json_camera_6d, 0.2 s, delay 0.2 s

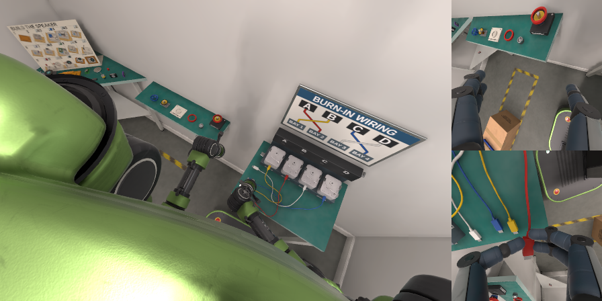R 94 201 934, -3 25 97, -71 68 -20, 7, tips 0 -11 127, 12 11 130, -12 15 131. L -81 -27 915, -28 -19 94, 85 41 34, 126, tips 0 75 145, 12 -74 147, -12 -74 147. Base. Camera 998, 0 -43 -90
{"right": {"position": [0.094, 0.201, 0.934], "rotation": [0.705, 0.692, -0.158, -0.709, 0.676, -0.200], "gripper": 0.007, "thumb": [0.000, -0.011, 0.127], "index": [0.012, 0.011, 0.130], "middle": [-0.012, 0.015, 0.131]}, "left": {"position": [-0.081, -0.027, 0.915], "rotation": [0.444, -0.895, -0.043, 0.850, 0.406, 0.337], "gripper": 0.126, "thumb": [0.000, 0.075, 0.145], "index": [0.012, -0.074, 0.147], "middle": [-0.012, -0.074, 0.147]}, "base": [0.000, 0.000, 0.000]}

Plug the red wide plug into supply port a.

{"right": {"position": [0.112, 0.162, 0.871], "rotation": [0.509, 0.856, 0.088, -0.849, 0.516, -0.115], "gripper": 0.000, "thumb": [0.000, 0.001, 0.120], "index": [0.012, 0.001, 0.124], "middle": [-0.012, 0.003, 0.124]}, "left": {"position": [-0.081, -0.027, 0.915], "rotation": [0.444, -0.895, -0.043, 0.850, 0.406, 0.337], "gripper": 0.126, "thumb": [0.000, 0.075, 0.145], "index": [0.012, -0.074, 0.147], "middle": [-0.012, -0.074, 0.147]}, "base": [0.000, 0.000, 0.000]}
